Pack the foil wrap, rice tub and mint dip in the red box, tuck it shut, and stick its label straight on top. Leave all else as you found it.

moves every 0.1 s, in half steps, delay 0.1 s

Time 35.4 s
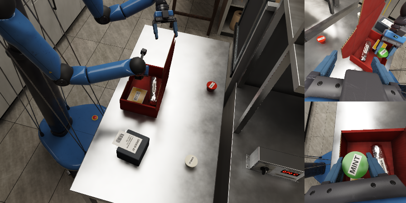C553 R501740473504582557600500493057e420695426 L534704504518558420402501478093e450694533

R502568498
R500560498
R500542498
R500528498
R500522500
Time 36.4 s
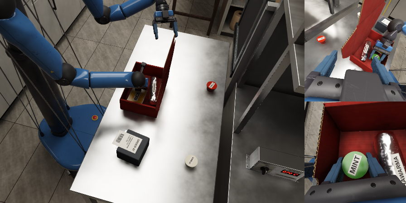C553 R502760472504582557600500492057e422694426 L534703504518558420402501478093e450694533

R500498500500500500510
hold
hold
hold
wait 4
R500478500
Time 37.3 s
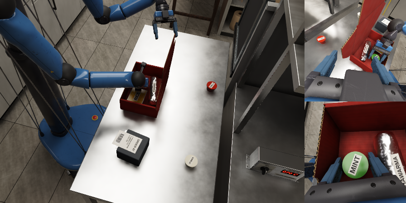C553 R502760472504582557600500492067e422694426 L534703504518558420402501478093e450694533

R500454498500498498500
R498434498501494494500
R498420494501486486500
R498412478499468468500
R497414460498452452500
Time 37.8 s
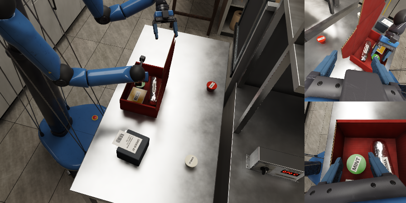C553 R502746471506581558600494498067e419696425 L534704504518558420402501478093e450694533

R496420446495446444500
R497430438493444440500
R497442434489442439500
R496450432487444439500
R496456430487444439500
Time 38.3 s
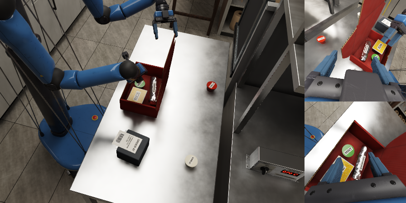C553 R501726456520578559573448545067e411698421 L534703504518557420402501478093e450694533

R496464428485446439500
R498468426483448437500
R498472426481448437500
R500474426477450438500
R504476423475454438500
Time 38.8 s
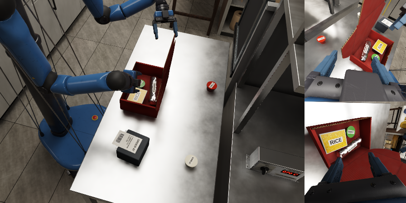C553 R500715436534571561503434575067e406699418 L534703504518557420402501478093e450694533

R510474423475454436500
R515472420473456436500
R527470419471458438500
R536470423471462442500
R535476437476472454500
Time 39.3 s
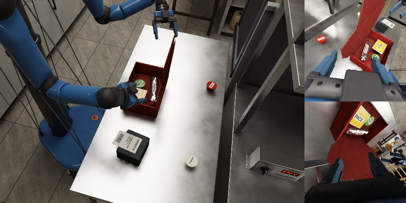C553 R503708414548562562439473575067e408698412 L534703504518557420402501478093e450694533

R529484457483484469500
R516490481491492485500
hold
hold
hold
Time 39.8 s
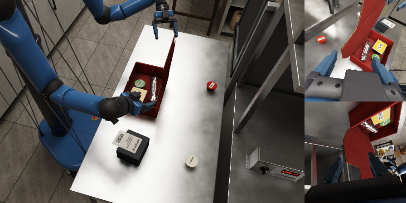C553 R510704404554557562425500566067e413696407 L534704504518558420402501478093e450694533

R504502506500500500526 L503500494
R509504511 L507502487
R511504515 L509504483
R514504519500502500500 L510506481
R516504521 L508506481
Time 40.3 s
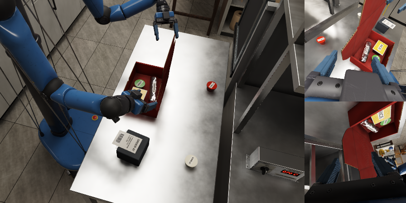C553 R511705406554557562425500566090e414696408 L535704502518558420402501478093e450694532

R514504519 L506504481
R513504517 L506504479
R513504517 L504504478
R513504515 L504504480
R513504513 L502504482
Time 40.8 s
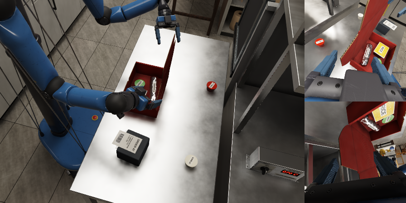C553 R515706412554557561425500566093e415696409 L537706496518558420402501478093e451694531

R511504511 L503502486
R509502509 L503502490
R504500506
L500500498
hold
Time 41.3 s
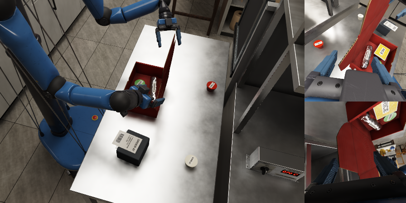C553 R518707414554557561425500566093e416696410 L538706492518558420402501478093e451694530

hold
R498500500500500500460 L498500500500502500460
R500500500500500500460 L500500500500502500460
R500498500500500500460 L500500500500500500460
hold
L500498500500500500460
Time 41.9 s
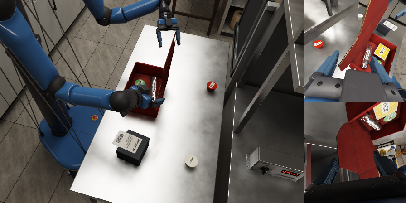C553 R518707414554557561425500566093e416696410 L538707492518558420402501479078e451694530

R500500500500500500460 L500498500500500500460
R500500500500500500460 L498500500500500500460
R498500502500500500460 L498500500500500500460
R498500502500500500460 L498500500500500500460
R500498502500500500461 L500500500500500500463
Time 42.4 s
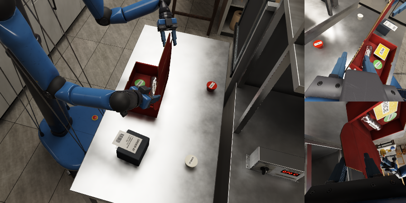C553 R518707414555557561425500567038e416696410 L538707492518558420402501479037e451694530

hold
hold
hold
R500502498502500500500
hold
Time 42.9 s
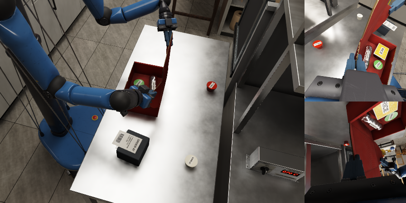C553 R518707415554558561425500566002e416696410 L538707492517558420402500479007e451694530

hold
R494502502498514500500 L498500502504486500500
R488504505496526502500 L490502501506474498500
R481506510492536505500 L480504500510462497500
R477508512488546505500 L474506498512452497500
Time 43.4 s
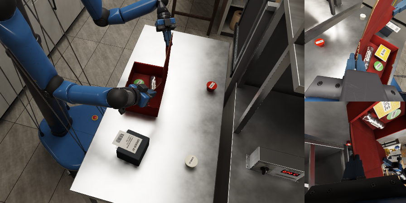C553 R517707415560558556431501572002e412697412 L537707492524559423404501471006e447696529

R475510516489552507500 L470506497512448499500
R475510516493554507500 L469508495510448501500
R475512518494554504500 L469510493508446501500
R475514518496556504500 L469512491504444504500
R474516520500558504500 L465516489500444504500
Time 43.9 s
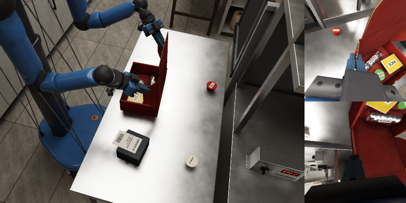C553 R511708420575564519472505596003e393700421 L530708491557564448429506429007e422700525

R472520522502558500500 L461520487496446502500
R468526523506554496500 L457528490492450501500
R464534521507546493500 L453536492490456499500
R459542515505530492500 L452546498490472495500
R457550512501516490500 L454554504491488491500
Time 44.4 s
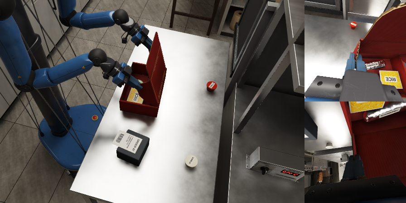C553 R503714428578561484521500598003e382700419 L519713489577561479472502404007e403699532

R458556507499508486500 L458562507493496489500
R464560505495504484500 L467568509493498485500
R470562502493504483500 L475570508493500483500
R478562502492504481500 L481572508494500480500
R486554501493502485500 L489564507495500482500
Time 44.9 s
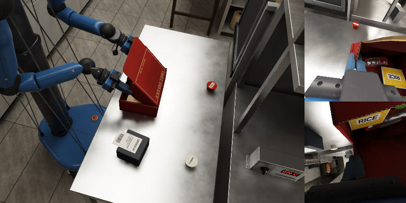C553 R492728431587545478526496596003e369697412 L508726491587545479477499403007e388693542

R494544499493502489500 L492556505497502486500
R498530498496502494500 L496542502497502492500
L498526500
hold
R504500498500504502500
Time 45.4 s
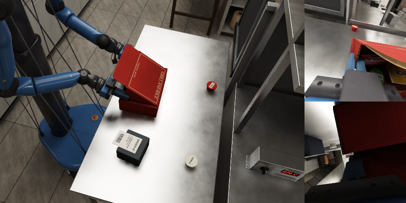C553 R489737431592533478524498597003e367696409 L506735492592532476475500403007e386692544

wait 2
R504500498500504502540
R504500498500504502540
R504500498500504504540
R504500498498504504540
R504500498498504502540
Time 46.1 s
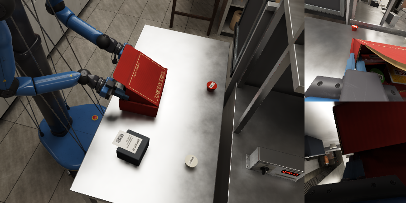C553 R489737431592533478525497597002e367696409 L506735492592532476475499403007e386692544

R502500500500502502537
R500502500
hold
hold
hold
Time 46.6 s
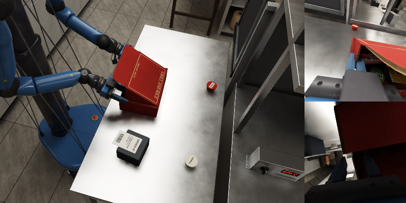C553 R489737431591534476526498597050e368696409 L505736492592533477475500403007e386692544

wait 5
R488494503
R467488509
R455484516508492503500
R453486518519482508500
R461490515523478512500
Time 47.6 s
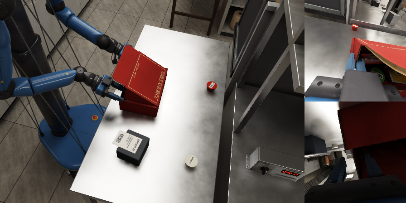C553 R483735433591536479524496597050e364695405 L506736492592533476475500403007e386692544

R473494510521478514500
R481494508521478514500
R486494505519482512500
R488494503515484511500
R490496503513484513500
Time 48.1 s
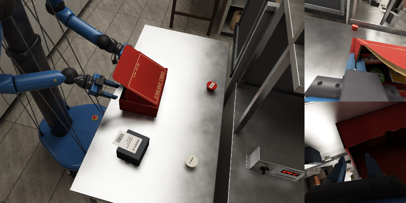C553 R475733435587549505507478597050e350689408 L506736492592533477475499403007e386692544

R490498499513486515500
R490496497515484517500
R492494497518482519500
R495492492522478524500
R497492484525474532500
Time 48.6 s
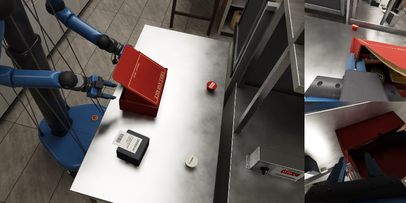C553 R472732434577558524497465594050e347689423 L506736492592533477475500403007e386692544

R500490476529474540500
R503488468534480543500
R505480463542490545500
R503472466552502546500
R497462482558512541500
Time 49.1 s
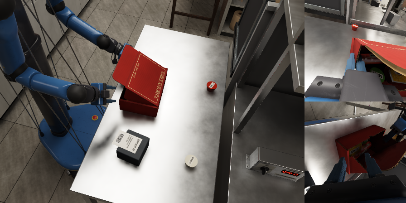C553 R472728427548567557498436577050e373698430 L506736492592533477475500403007e386692544

R492456501559518537500
R491456515561522533500
R494460523561522529500
R499466530560520525500
R505472536560518523500
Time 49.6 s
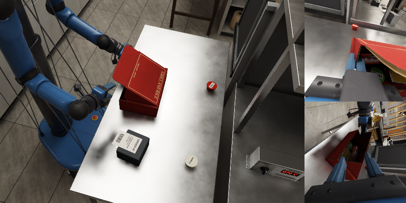C553 R470716427541540582533410528050e382700427 L506736492591533477475499403007e386692544

R509482531550512520500
R512492523535508513500
R509496513519504506500
hold
R500500500502500500500
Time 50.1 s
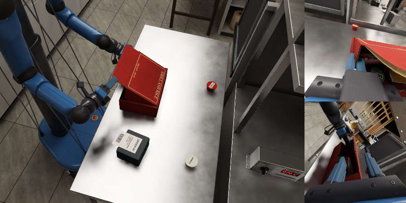C553 R472712434546513588548413488050e380699429 L506736492591533477475499403007e386692544

hold
hold
R507502515498496500500
R514504529498494500500
R517504531500496500500
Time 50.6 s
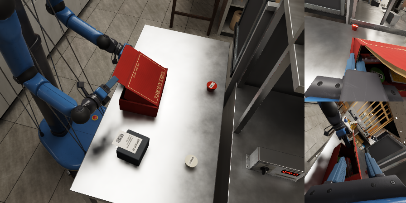C553 R472712436545513588548413488050e380699428 L506736492591533477475499403007e386692544

R514504525
R509502515
hold
hold
hold
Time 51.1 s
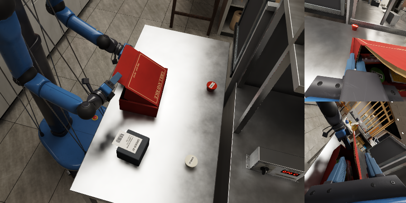C553 R475713441543512589548413489050e380699427 L506736492591533477475499403007e386692544

R500500500500500500460
R500500500500500500460
R500500500500500500460
R502500500500500500460
R502500500500500500469
hold
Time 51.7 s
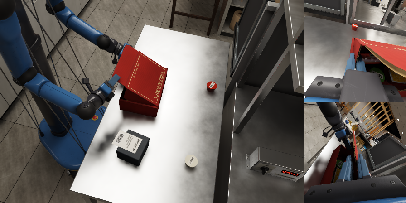C553 R475713441543512589548413489010e380699427 L506736492591533477475499403007e386692544

hold
hold
hold
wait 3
L500504500498500502540
L500504500498500502540
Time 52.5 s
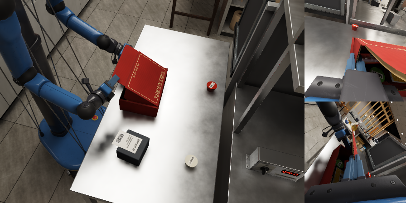C553 R475713441544512589548413489002e380699427 L505736492592533477475499403007e386692544

L500504500500500502540
L502504500500500502540
L502502500498500502540
L500500500498500502534
hold
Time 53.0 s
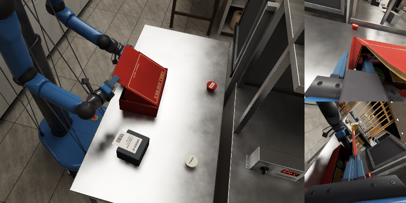C553 R475713441544512589548413489002e380699427 L506737492591533476475499403048e386692544

L500500498
hold
hold
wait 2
R500502500498500496500 L488496503
R500504500497500486500 L469488509
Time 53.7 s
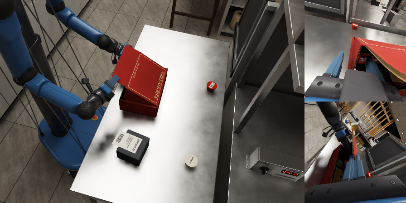C553 R475713441544512589548413489002e380699427 L505737492591534476475499403060e386692544

R500508500494500474500 L447480514
R498510500491500465500 L431474518
R498510500491502459500 L427476514493498507500
R500512500490502455500 L430482504478494520500
R504512500490502453500 L435488489463488533500
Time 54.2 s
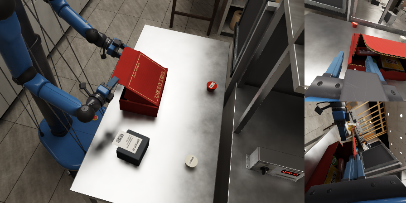C553 R474715441546505589521402495002e379699428 L489731496590537476477493403060e379685558

R506512500488502453500 L436494475451484542500
R508510499488502453500 L439500461446484549500
R508510499490502455500 L443502447442484549500
R510512499490502455500 L448504434442488549500
R510512497488502455500 L455504423442494547500
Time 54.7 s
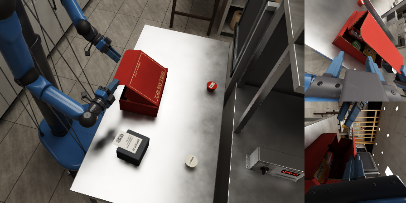C553 R476719441546494589479402504002e381700426 L472730486574557464504444418060e390680575

R512510497488502455500 L463502419443498543500
R514510497490500453500 L471500418449504540500
R514508497490500455500 L486498429459508534500
R514508497488502457500 L508494449470506525500
R514506497491502461500 L529492467481504514500
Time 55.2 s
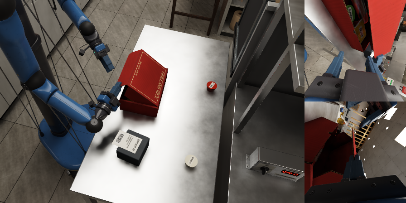C553 R479722440541484590441420513002e389700422 L464731467551559437530420449060e388683568

R512504497493500468500 L546488478
R508502497494500478500 L549490486
L547492490
L534494493
L514496497
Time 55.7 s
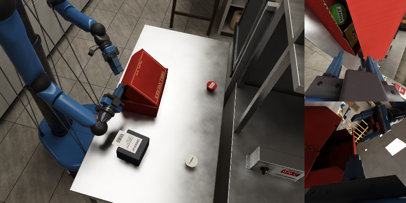C553 R482723440538480590427434516002e395700419 L476728462548557433532418453060e386690552

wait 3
L500500500
R498498500
hold
hold
R498498500500500498515
hold
hold
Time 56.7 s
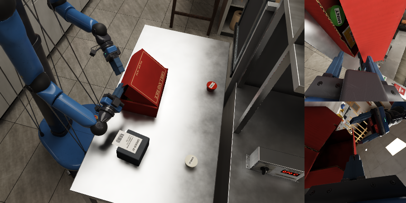C553 R482723440538480590427434516002e395700419 L477728461548557433533418453060e387691551

hold
hold
hold
hold
hold
hold
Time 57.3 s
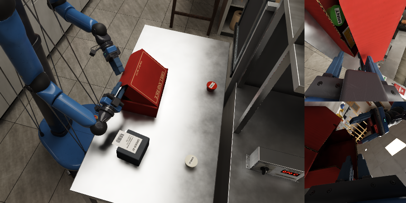C553 R481723440538480590426434516017e394700419 L477728461548557433532418453060e387691551

hold
R495500488
R484502471
R476506452496500498500
R479512438488502499500
R502516432478506498500
R535516433466508497500
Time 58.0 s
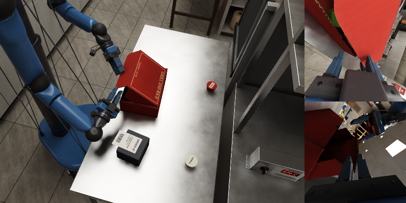C553 R477724430539484591426435520017e395700418 L477728462548557433532418453060e387691551

R565514438456506498500
R586512449450506498500
R599510460446504497500
R602510467444502497500
R600512476446498499500
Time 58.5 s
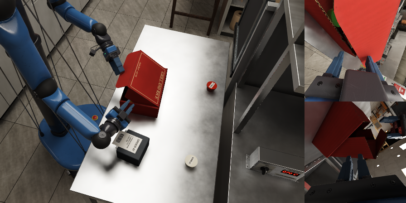C553 R495728415544520588426452548017e407698409 L477728461548557433532418453060e387691551

R601516486448496498500
R600522500450492498500
R598528516452488498500
R591532533456486498500
R582536545460484499500
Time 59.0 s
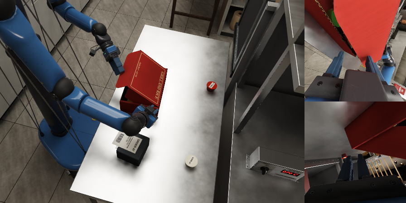C553 R523733412540559571422481559017e428691404 L477728461548557433532418453060e387691551

R573540556466484499500
R566542565470484499500
R548542572476488500500
R528540576488494501500
R502536568496498500500
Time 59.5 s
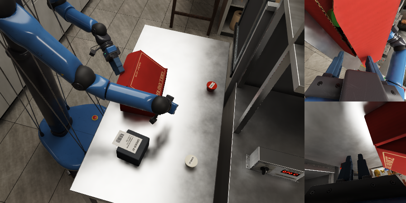C553 R542744428531578555413499550017e448679410 L477728461548557433532418453060e387691551

R480524550
R470514531 L502506500
R471506516 L506518500
R479502508 L512528497
L514530497
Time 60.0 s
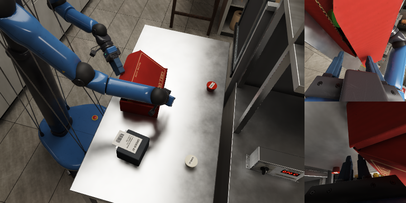C553 R539749440530579554413500549017e444683416 L477730461548557433532418453060e387691550

L514532497
R496504500 L514532497
L516532497
L516532497
L514530497
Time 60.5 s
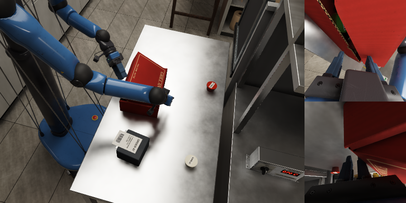C553 R538749440531579554413501549016e443684416 L481738461548557433532418453060e389693547

L508528497
L502528500502500502500
L496524500
L496518500500500502500
hold
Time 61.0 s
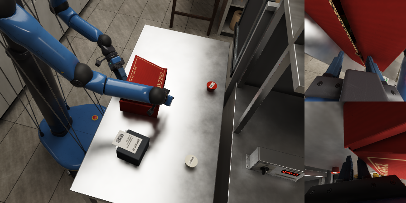C553 R538749440531579554413501549016e443684416 L481745461547557433532418453060e390693545

hold
hold
R512490497500498496510 L486484503500500500460
R525476492495494488500 L474468506502500500460
R527456482483488469500 L483456509504502502460
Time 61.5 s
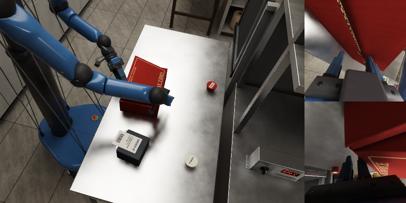C553 R539749440531578554412501548017e443683416 L479745461547557432532418453060e389693547

R516446473474480450500 L503446514506504505500
R501446468465476445500 L521434516509506507500
R489450465457476445500 L538424517513510507460
R477460466452476450500 L551430514513510507464
R471472464446478454500 L561442509513510507500
